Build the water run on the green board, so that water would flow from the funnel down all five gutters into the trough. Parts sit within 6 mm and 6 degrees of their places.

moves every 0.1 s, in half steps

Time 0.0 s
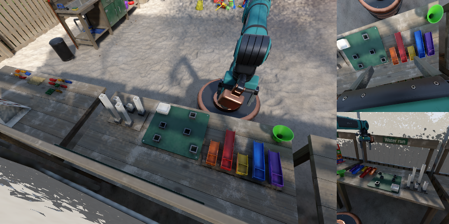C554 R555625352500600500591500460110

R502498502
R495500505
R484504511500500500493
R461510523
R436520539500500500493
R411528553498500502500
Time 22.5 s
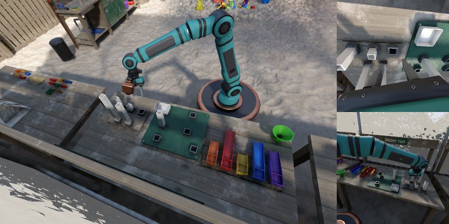C554 R428683422497593464600500491050

R433538524464538508500
R429544520466538508500
R426552517468536510500
R430560504472530509500
R440564495480522509500
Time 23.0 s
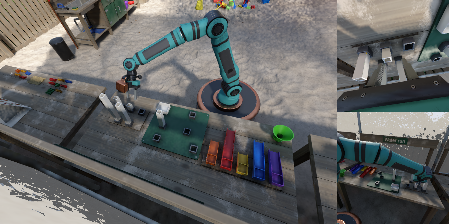C554 R414693425482583447595500468050

R458554486489514506500
R477540484
R490522488
hold
hold
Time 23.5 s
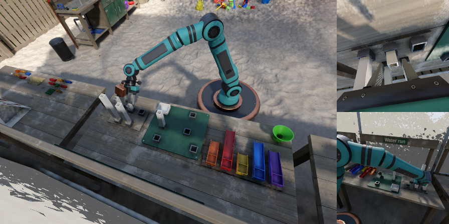C554 R409700423478580445593500464050

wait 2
R499506496
R496514489
R492530478
R491540470
R491540472
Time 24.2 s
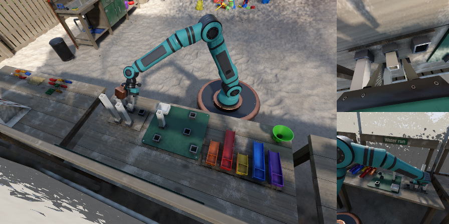C554 R408704420478580445593501464050

R492532478
R496516487
hold
hold
R502498498498500500468
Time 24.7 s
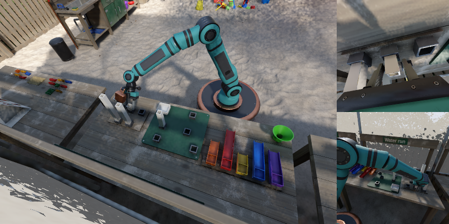C554 R407709417478580445593501464050

R502498500
hold
hold
R502496500
R502486500
R502472500
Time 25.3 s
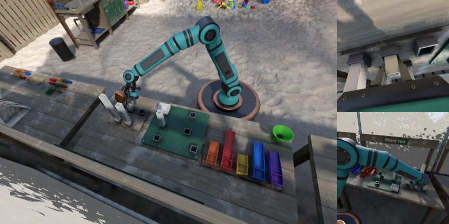C554 R407709417478580444593500464030

R502450500
R506432499
R521418496
R544410492
R578416484
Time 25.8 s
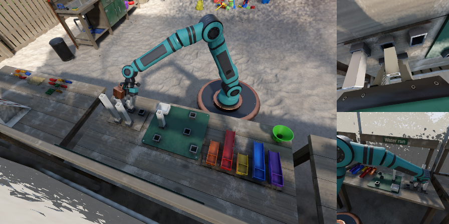C554 R409697416478580444593500464030

R606426477
R629446473
R640460471
R646474470
R648482468
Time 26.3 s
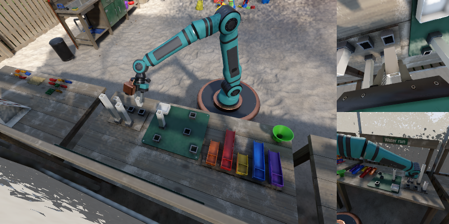C554 R432686411478580444593501464030

R650488468500498498500
R650492468
R650496468
R650498468
R650500470
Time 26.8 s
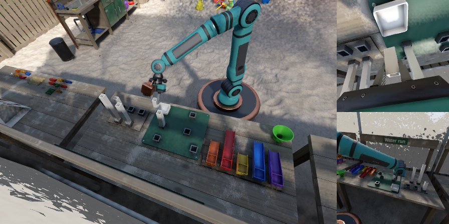C554 R461685405479580444593500464030

R650502470
R650506470
R650508470
R649512472
R649516474
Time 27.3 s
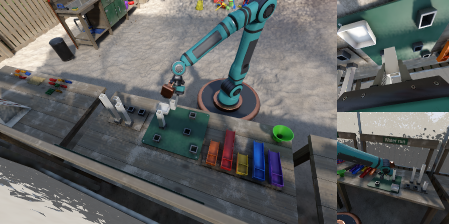C554 R490687399479580444593500464030

R645526474
R638536477
R615548480
R590554486
R556552492
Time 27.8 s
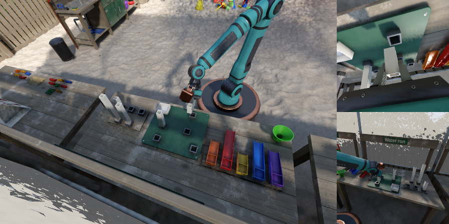C554 R515695395479580444593500464030

R531542496
R512526500
hold
hold
hold
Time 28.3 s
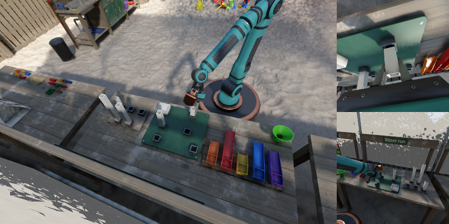C554 R519700394479580444594500465030

R502498500500500502500
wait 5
R500498502
hold
hold
hold
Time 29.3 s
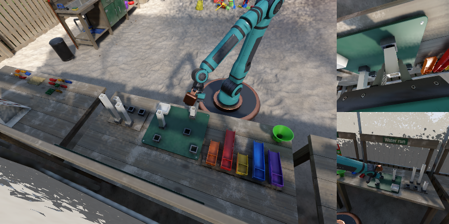C554 R519700394478580444594500465030

hold
R500502502
R500506502
R500508502
R502510500
R502510500
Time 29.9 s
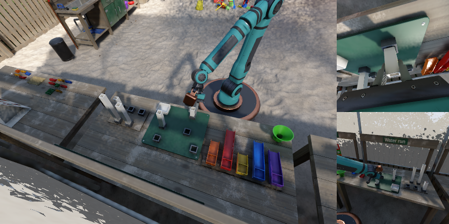C554 R518702394478580444594500465030

R502512500
R502512502
R502512502
R502512502
R502512502
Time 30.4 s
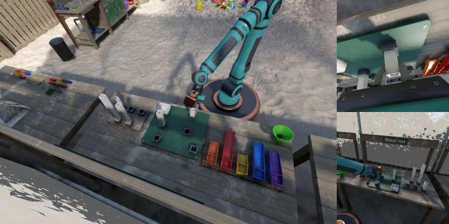C554 R519705394478580444593500465030

R500512500
R500512500
R500510500
R502512502
R502512502
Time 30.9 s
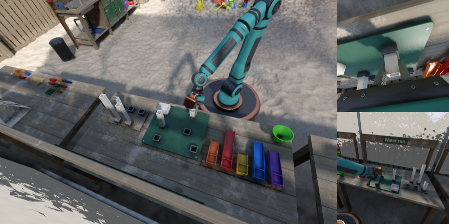C554 R518707394479580444594500465030

R502512502
hold
hold
hold
R502500500500500500521
hold
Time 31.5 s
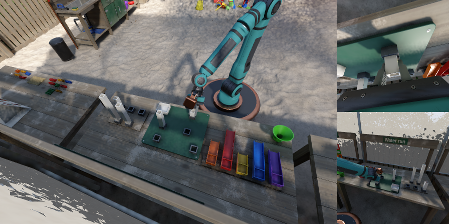C554 R518709394478580444594500465038

hold
hold
R502496502
R502488509
R505476517
R508454532
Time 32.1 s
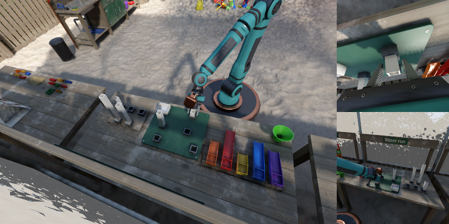C554 R519707396479580444594500465051

R508432544500504500500
R492410555500510500500
R467398559500520500500
R433400557500530500500
R405412550500540500500
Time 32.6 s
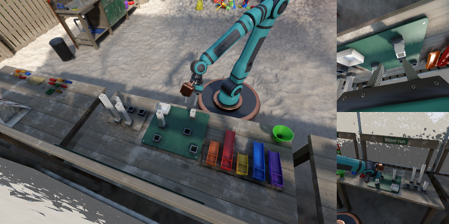C554 R513690406473580446589500455051

R385428542500546500500
R372442535500550502500
R364454532500552502500
R360464529500552502500
R359472527500552502500
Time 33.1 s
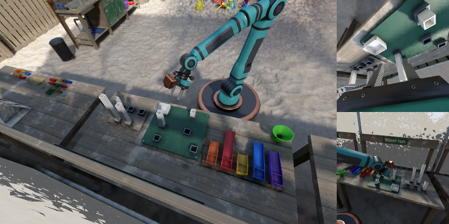C554 R488680412457580458569500428051

R357480525500552502500
R355486524499552504500
R356490522499552504500
R358492521499552504500
R358494521500552502500
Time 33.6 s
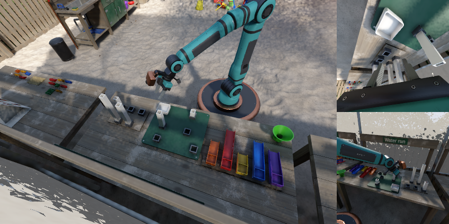C554 R460678416445580475541500409051

R358498521502552502500
R358500521502550502500
R358504521502550502500
R360506519501552504500
R360508519501552504500
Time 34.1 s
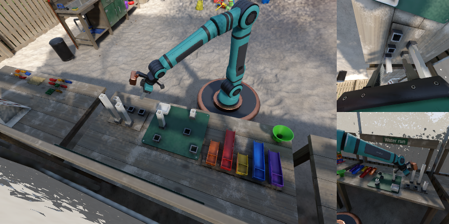C554 R433679420439579495508500400051

R361510517501552504500
R362514520500552502500
R362520520500550502500
R366526520502546502500
R370532519502540502500
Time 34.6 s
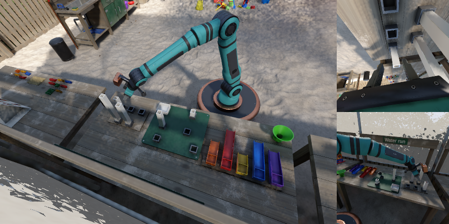C554 R405682423441579516474500403051

R387538520502530502500
R407542518
R436536517500510502500
R461528511
R480516507
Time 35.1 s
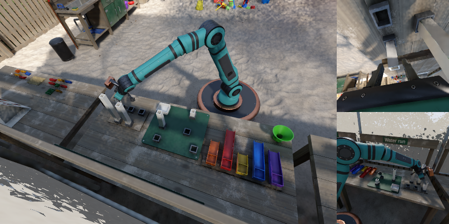C554 R390690426443579522464500407051

hold
hold
hold
hold
R495506503
R489516506
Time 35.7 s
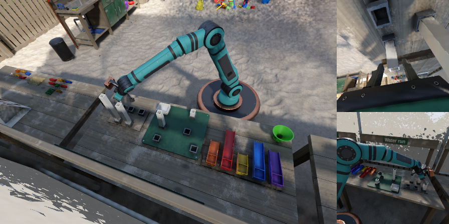C554 R389691426442579522464500407051

R478530510
R471540513
R473536513
R480528511
R488516508
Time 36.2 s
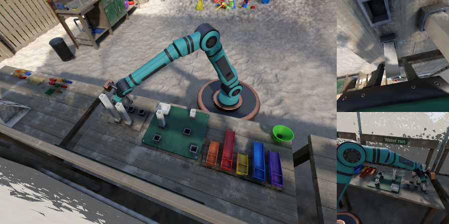C554 R384698428442579522464500407051

hold
R500500502
R502498500500500500468
hold
R502496500
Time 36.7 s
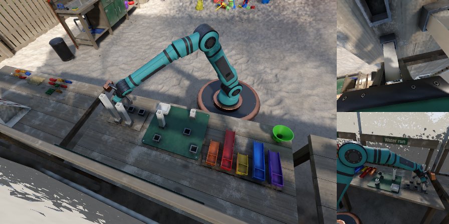C554 R383699428442579522464500407030

hold
R502494500
R502482500
R502468500
R502448500
R506430499
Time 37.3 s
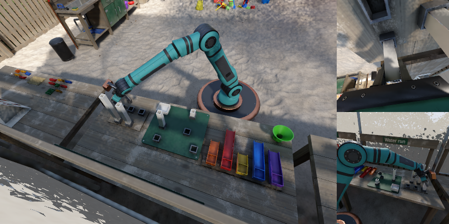C554 R383696428443579522464500407030

R523414494500496500500
R545406486500490500500
R578410476500480500500
R606418466500470500500
R626436458500460500500
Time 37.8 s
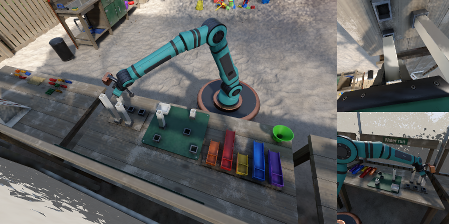C554 R392680425441579518472500404030

R635450451500452500500
R640462448500448500500
R642472445498448500500
R643478443498448500500
R643482441498446500500
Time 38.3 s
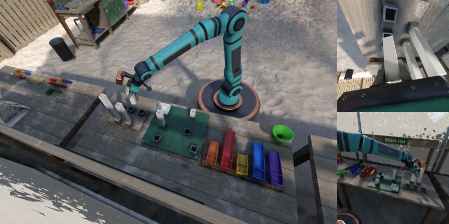C554 R419673415438578498505501400030

R644486437498446500500
R644488435498446500500
R642492433500446500500
R641494430500446500500
R642498426500446500500
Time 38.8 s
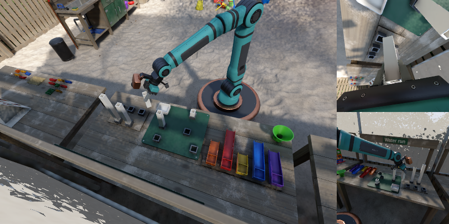C554 R446671403443578476540501408030

R642500422498446498500
R641504420498446498500
R637506417498446498500
R636512415498444498500
R634516413498444500500
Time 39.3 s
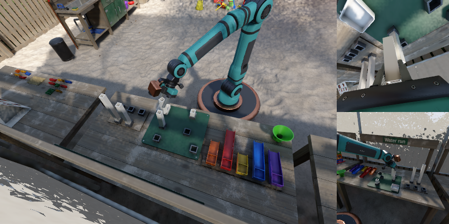C554 R473672388455579457569501428030

R631522408498444500500
R627526405498446500500
R619540404498452498500
R611552406498458498500
R590564419498468498500
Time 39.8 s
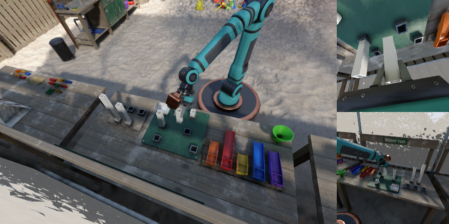C554 R497678370472578445590501456030

R566570437500478498500
R542562461
R522548480
R510528492
hold
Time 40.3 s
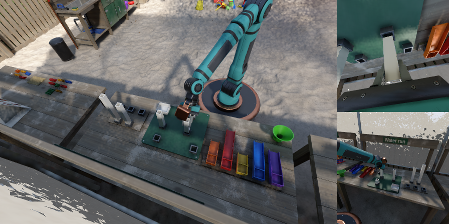C554 R506690362478579442593500464030

hold
hold
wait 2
R502500500
R500504500
R500508500
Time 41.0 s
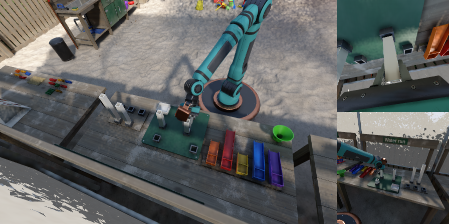C554 R506691362478579442593500464030

R500510500
R502510500
R502510502
R502512502
R502512502
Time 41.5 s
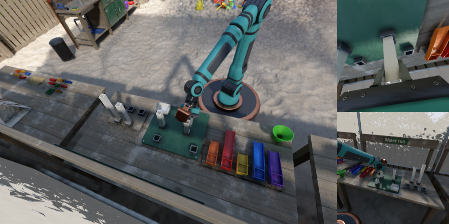C554 R506693362478579442593500464030

R502514500
R502512502
R502512502
R502512502
R502512500
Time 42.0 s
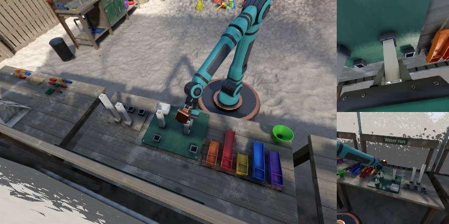C554 R506696362478579442593500464030

R502512500
R502512500
R502510502
R502506502
hold
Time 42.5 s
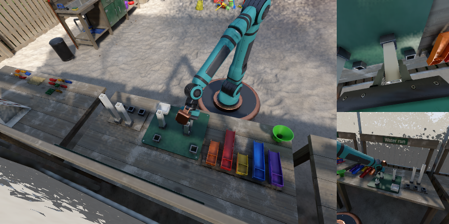C554 R506699362478579442593500464030

hold
hold
R502500500500500500520
hold
hold
hold
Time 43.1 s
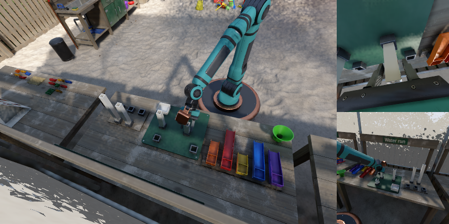C554 R506700362478579442593500464050

R503492505
R506482511
R510462524
R517440540
R527416543
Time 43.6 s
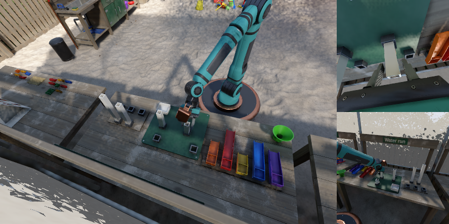C554 R507695364478579442593500464050

R536400537
R552398516500500500504
R572408485
R593432456500500500503
R608454434
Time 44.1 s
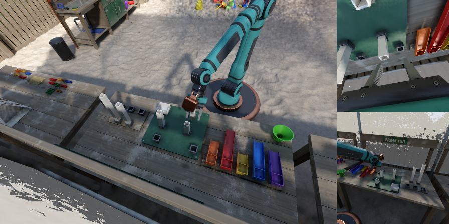C554 R518678366478579442593500464057

R616476422500498500503
R619492414
R620504410498498500503
R622512409
R622520409
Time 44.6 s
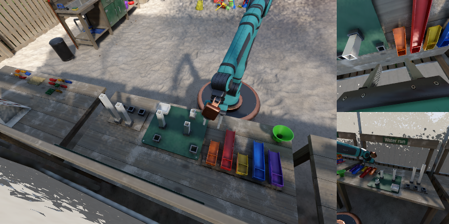C554 R540676350478579442594500465063

R622526409
R620530410498500500503
R618532410
R618536410
R618540410
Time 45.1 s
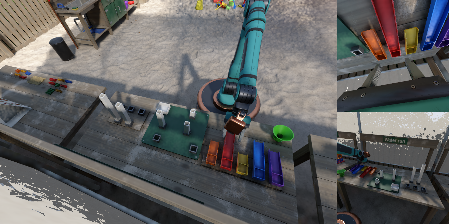C554 R564682332477578442593501464066

R616544409
R612546409
R608550408
R602554407
R585560412
